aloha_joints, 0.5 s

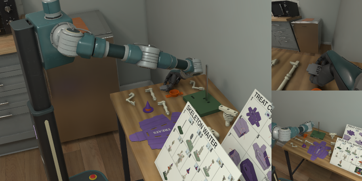R joints 69 20 -108 30 -27 78 113, 558 -89 834, -57 20 -80, 33 94 0, 28, tips 16 16 125, 15 73 126, 6 43 75, -10 40 67, -22 39 60. Torso joints 758. Base. Camera -353 -1643 1903, 36 78 -51, 88 -47 -8
[1.209, 0.343, -1.889, 0.527, -0.464, 1.355, 1.970, 0.29, 0.016, 0.016, 0.125, 0.015, 0.073, 0.126, 0.006, 0.043, 0.075, -0.010, 0.040, 0.067, -0.022, 0.039, 0.060, 0.758, 0.000, 0.000, 0.000]

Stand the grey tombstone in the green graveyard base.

[1.205, 0.341, -1.889, 0.523, -0.465, 1.355, 1.968, 0.08, 0.016, 0.035, 0.121, 0.017, 0.053, 0.121, 0.006, 0.043, 0.072, -0.010, 0.040, 0.064, -0.021, 0.039, 0.058, 0.757, 0.000, 0.000, 0.000]
